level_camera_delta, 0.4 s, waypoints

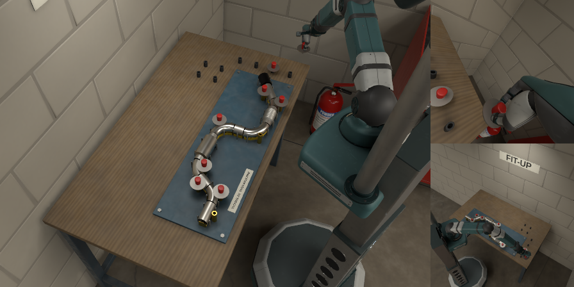R 407 1159 1430, -1 100 0, -2 0 100, 8, tips 16 30 124, 17 61 126, 7 45 63. Base. Camera 2162, 0 80 60, 100 0 0

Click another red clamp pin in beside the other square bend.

R497501501500499499492t501514496i501485494m500499501 B484500486
